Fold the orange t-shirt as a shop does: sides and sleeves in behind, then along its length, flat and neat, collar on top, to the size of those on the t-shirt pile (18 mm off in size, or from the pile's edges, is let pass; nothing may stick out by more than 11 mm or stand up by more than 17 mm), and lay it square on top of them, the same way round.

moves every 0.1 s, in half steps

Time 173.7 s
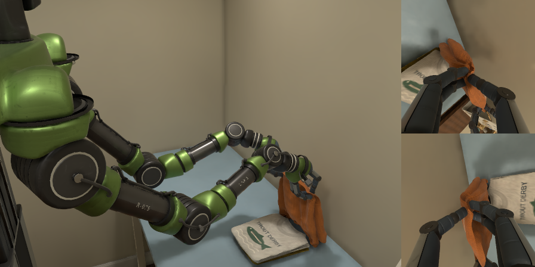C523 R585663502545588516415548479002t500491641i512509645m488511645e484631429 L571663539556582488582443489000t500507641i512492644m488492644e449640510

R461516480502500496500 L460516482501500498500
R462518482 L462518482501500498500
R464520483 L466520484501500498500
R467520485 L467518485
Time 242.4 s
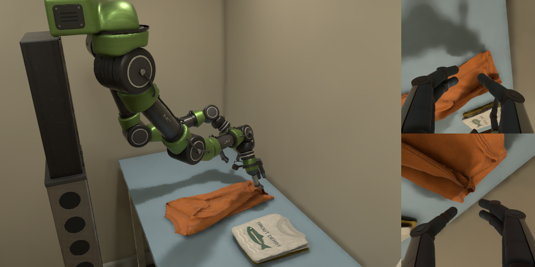C523 R559696579542587525512467594040t500471646i512528647m488528647e482624516 L531686616513598488598485486035t500526646i512475647m488475647e428639588

R473462463478466501500t500497500i500503500m500503500 L488480483503498503500t500503500i500497500m500497500
R471462458479464503500 L488480483i500498500m500498500
R469462457479462503500t500498500i500503500m500502500 L486480483503500503500t500503500i500497500m500497500
R468462454479462503500 L487480481503498503500
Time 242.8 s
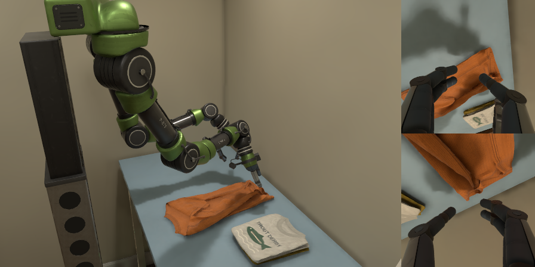C523 R554690573536591522492479598045t500468646i512530647m488530647e477629511 L529683613512599489598487487040t500529646i512472647m488472647e426639586

R468464454479462503500t500498500i500502500m500502500 L485482480t500502500i500497500m500497500
R468466454479462503500 L485482480501498503500
R467468456480462504500t500498500i500502500m500503500 L483482479501498503500t500502500i500497500m500497500
R468470459480462504500m500502500 L481482478503498503500i500498500
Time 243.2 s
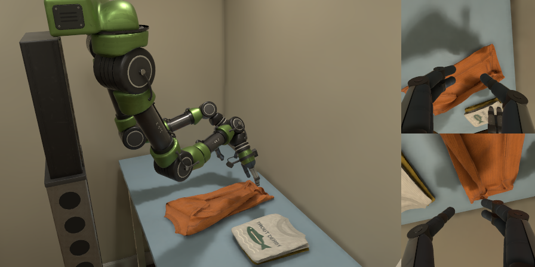C523 R548684565529594518470491595049t500466646i512532647m488532647e472633505 L526680610510599490599489488045t500531646i512469647m488469647e424640585

R470472460482462505500t500498500i500503500m500502500 L479482475503498503500t500503500i500497500m500497500
R472474461482462505500 L479482475502498505500i500498500m500498500
R470476460482462505500t500498500m500502500 L477482474t500503500i500497500m500497500
R472476461484462506500 L475484473502498505500i500498500m500498500
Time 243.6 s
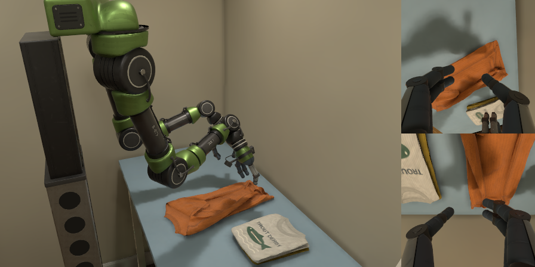C523 R543680559523596514450499586052t500465646i512535647m488534647e467636500 L523677606508599492599491489050t500534646i512467647m488467647e421640583

R470476460484462506500t500498500i500502500m500503500 L473484472t500503500i500497500m500497500
R470478460484462506500m500502500 L474484470502498505500i500498500
R469478462484460506500t500498500i500502500m500502500 L472484470t500503500i500497500m500497500
R469480462486460507500 L472486470502498505500i500498500m500498500
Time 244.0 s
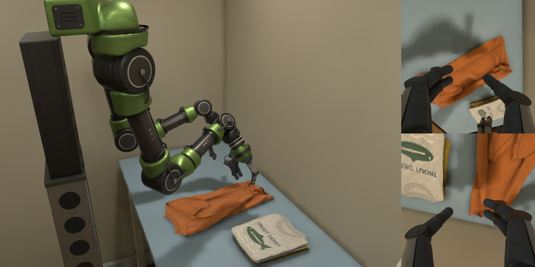C523 R538676552516598509431504572056t500463646i512536647m488536647e463638494 L518675602505600493599494490055t500537646i512464647m488464647e418641582

R471480462486462507500t500498500i500502500m500502500 L472486470500498504500t500502500i500498500m500498500
R475482464488466508500 L475488473500498504500
R477486469488470508500m500501500 L480490477
R482490476493478506500 L485492484501500503500
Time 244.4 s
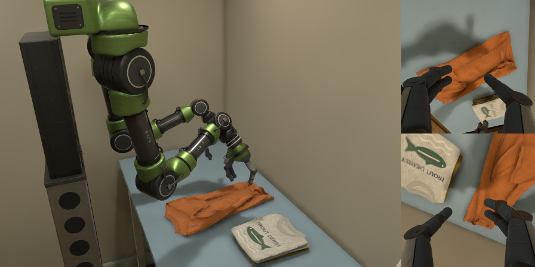C523 R533673546510599505417506556059t500461646i512538647m488538647e459639489 L514673597503600493600496491059t500538646i512463647m488463647e414641580

R487494485494484504500 L490494489
R493496490
hold
hold
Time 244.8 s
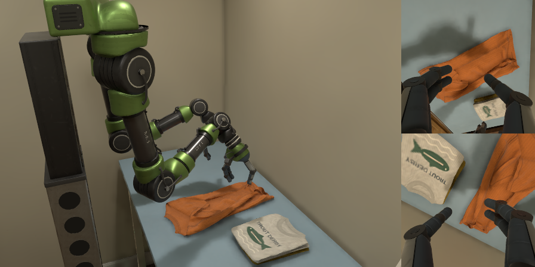C523 R532672544508600503414506550059t500461646i512538647m488538647e458640488 L513673596502600494600497491059t500539646i512463647m488463647e414641580

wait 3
R498500499
R497500501
hold
hold
R498500499
hold
hold
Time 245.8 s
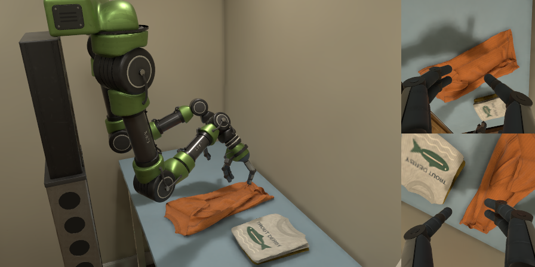C523 R532673545508600502414506550059t500461646i512538647m488538647e458640488 L513673596502600494600497491059t500539646i512463647m488463647e414641580

B500504500
B501515500
B502531499
B502543498
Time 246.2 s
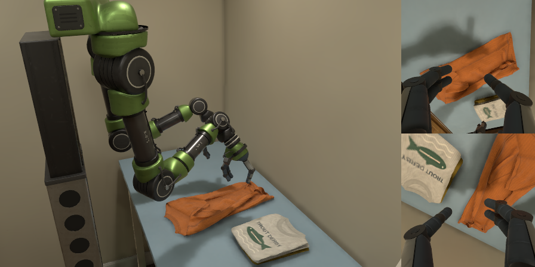C523 R531673548508600503414505550059t500461646i512538647m488538647e457640494 L512672600502600495600498491059t500539646i512463647m488463647e412641586

B502547498
B502544499
B502534500
B501517500
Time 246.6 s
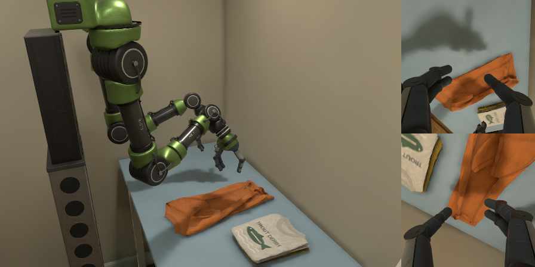C523 R525673568508600502414506550059t500461646i512538647m488538647e451640511 L506673619502600493600497491059t500539646i512463647m488463647e407641603

hold
hold
hold
hold
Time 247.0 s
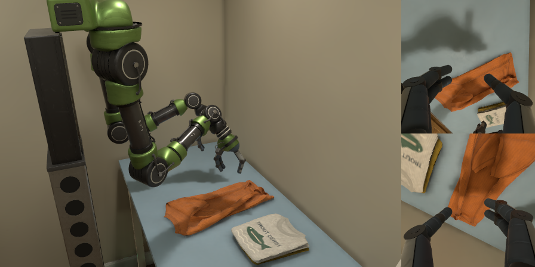C523 R525673566508600503414505551059t500461646i512538647m488538647e451640511 L507672618502600494600497490059t500539646i512463647m488463647e407641604

hold
hold
hold
hold
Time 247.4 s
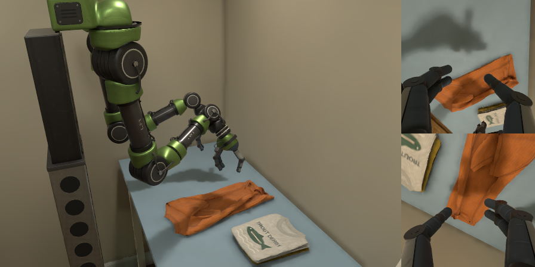C523 R524673569508600502414506550059t500461646i512538647m488538647e451640512 L506673620502600493600497491059t500539646i512463647m488463647e407641604

hold
hold
hold
hold
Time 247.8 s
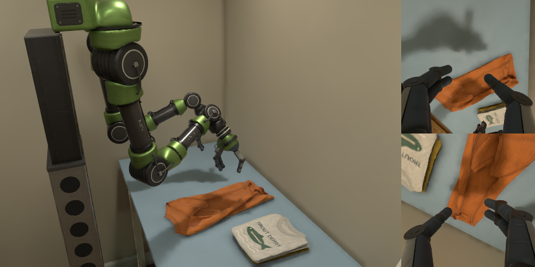C523 R525673568508600503414506550059t500461646i512538647m488538647e451640512 L506672619502600494600497491059t500539646i512463647m488463647e407641604

R497500501 L497502501
R498512499e502512501 L498512499e502512501
R499530497e502530501 L499528497e502530501
R499548497e500546500 L499546497e500546500
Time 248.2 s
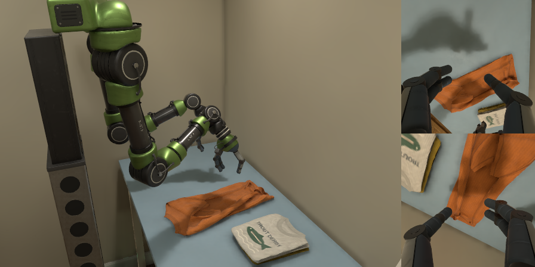C523 R524675568508600502414506550059t500461646i512538647m488538647e451641511 L506675619502600494600497491059t500539646i512463647m488463647e406643604

R498560499e500552500 L498560499e500552500
R498562499e500554500 L498562499e498552499
R498556499e500552500 L498558499e500552500
R498546499e502552501 L498546499e502552501
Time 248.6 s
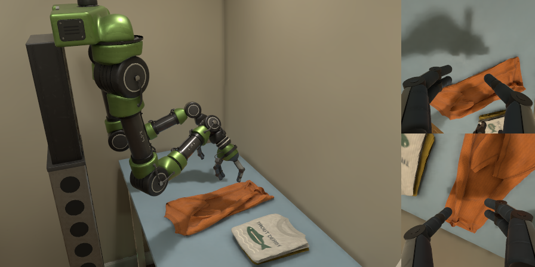C523 R524685568508600502414506550059t500461646i512538647m488538647e450650511 L506685619502600494600497491059t500539646i512463647m488463647e406652604

R498530499e503544503 L498530499e505546503
hold
hold
hold
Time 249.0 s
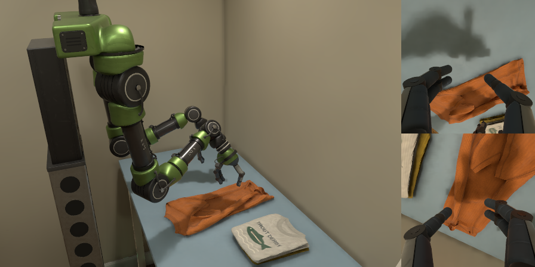C523 R525689568508600503414506550059t500461646i512538647m488538647e451656512 L506689619502600494600497491059t500539646i512463647m488463647e407657604

hold
R500502500500498500500 L495500496
R500504504500496500500 L491500491500502500500t500499500i500501500m500501500
R504506511500490500500 L484500486500504500500t500496499i500503499m500503499
R507510519497484501500m500501500 L476502480498506499500t500497500i500503500m500503500
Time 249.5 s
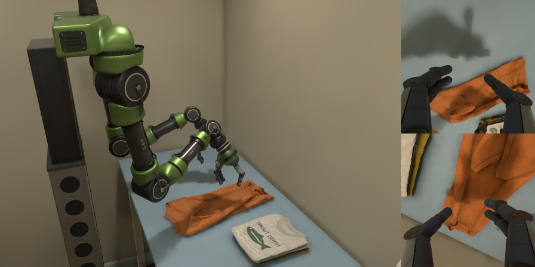C523 R525690569508600503413506548059t500461646i512538647m488538647e451656512 L505689619502600494599497490057t500538646i512463646m488463647e406657604

R512516527497478501500 L466504473499510497500t500494499i500505500m500505500
R514522535497474501500t500499500i500501500 L458504467499512497500t500497500i500503500m500503500
R516524541497468501500m500501500 L451504462499514497500t500495500i500503500m500504500
R518526546497466503500t500498500i500502500m500501500 L447504458498514499500t500490498i500508499m500508499
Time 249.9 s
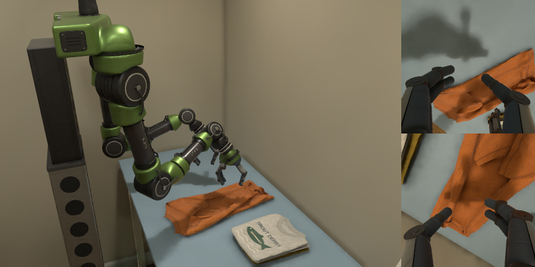C523 R527693574507600502407506535060t500461646i512538647m488538647e453655514 L499690614503600493599496483048t500533645i512467646m488467646e398657602

R519528549498464504500 L446506455496516498500t500498500i500502500m500502500
R521530549498462504500i500502500m500502500 L443506456496516498500t500492498i500507499m500507499
R522530548499462502500 L444508454496516498500t500500501i500501500m500501500
R522528548499462502500t500498500m500502500 L444506454499516497500t500494499i500505499m500505499
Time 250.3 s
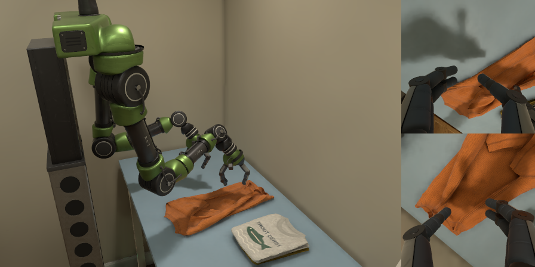C523 R531698583504600501401504514063t500459646i512540647m488540647e457654519 L489691607503600491597495475035t500525644i512473646m488473646e388656600

R522528548499462502500i500501500 L444506454499516497500t500501501i500500501m500500501
R519528549499462502500i500502500 L444506454499516497500t500494499i500505500m500505500
R519528549499464502500m500501500 L443506456496516498500t500501501i500501501m500501501
R520530547499464502500t500499500m500502500 L443506456496516498500t500497500i500503500m500503500
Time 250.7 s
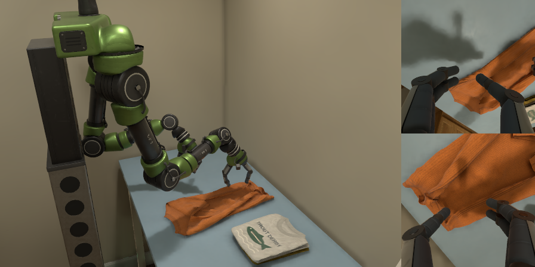C523 R535703591502600500400503492066t500458646i512541647m488541647e461652523 L480692599504599490594493466029t500522644i512476646m488476646e377654599

R522528548499462502500 L444506454497516497500t500489497i500509498m500509498
R522530548499462502500t500499500i500501500 L444506454497516497500t500497501i500504500m500504500
R520526547499464502500 L448506456497516497500t500498500m500503500
R518524542501468503500t500499500i500501500m500501500 L450506459498514499500t500495499i500506499m500506499
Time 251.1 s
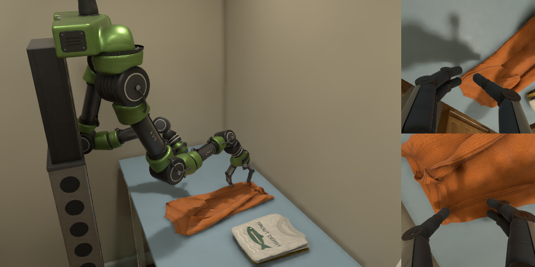C523 R539708600501600500405501470068t500457646i512542647m488542647e466649529 L471693592505599488590491457020t500518644i512481646m488481646e367650601

R515520534501472503500 L458504467499512497500t500501500i500500501m500500501
R512516527501478503500 L464502472499510497500t500497499i500503499m500503499
R509510519500484500500 L474502479t500504502i500499501m500498501
R505508513500490500500 L483500485498504499500i500499501
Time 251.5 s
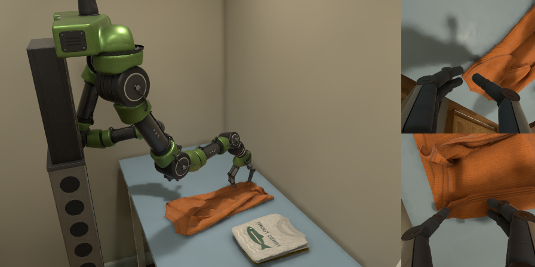C523 R541712605499600499410499457069t500457646i512542647m488543647e469646533 L464694587505599487587489452016t500516644i512483646m488484646e360647603

L491500491
hold
hold
hold
hold
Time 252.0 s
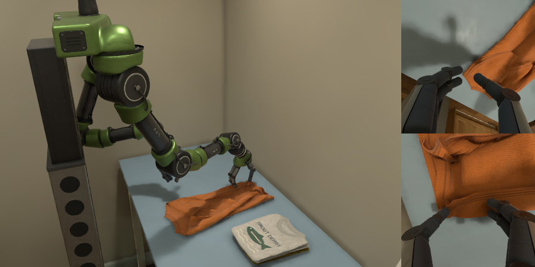C523 R542712606500600500411499455069t500457646i512542647m488543647e470646534 L463694586505599487586489451020t500519645i512482647m488482646e359647604

R495504496503500499500
R494510495
R494514495
R496512498501500498500
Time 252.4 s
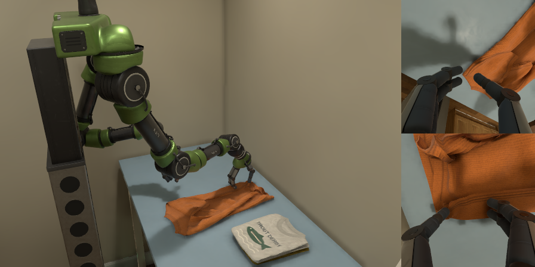C523 R541714606500600501411500455069t500457646i512542647m488543647e469646533 L463694586505599487586489451020t500519645i512482647m488482646e359647603

R498508499
hold
R500500496
R501500494
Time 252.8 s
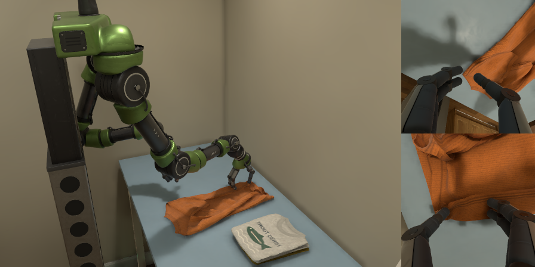C523 R541715606500600500411501455069t500457646i512542647m488543647e469646533 L463694586505599487586489451020t500519645i512482647m488482646e359647603

R502500490
R506500487
R508498484
R507498479
